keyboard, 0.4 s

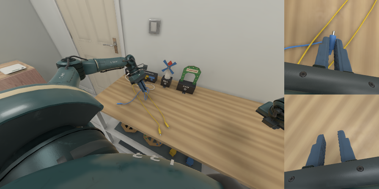R 572 378 225, 57 80 19, 31 1 -95, 24. L 14 410 501, 46 82 -33, -59 1 -81, 11. Base. Head 40 42. Camera 494, 0 67 74, 100 0 0

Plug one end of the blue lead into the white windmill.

L> d25 w14 q16 x11
